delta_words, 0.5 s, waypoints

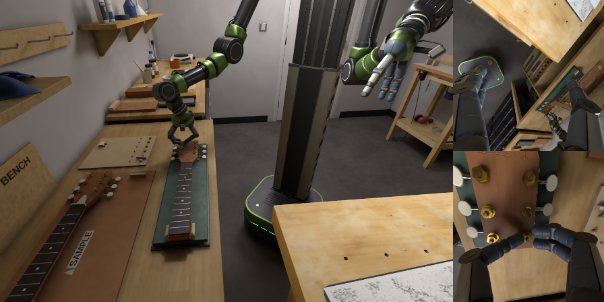R -199 504 814, -14 99 -3, -97 -15 -21, 11, tips 0 -15 129, 12 13 130, -12 14 130. L 397 208 573, -24 96 -17, -78 -29 -56, 126, tips 0 75 145, 12 -74 147, -12 -74 147. Base. Camera 557, -1 56 83, 100 2 0

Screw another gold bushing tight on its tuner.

R right 8 up 1 away 5 ccw 75 close 1t500500501i500500500m500500500 L right 0
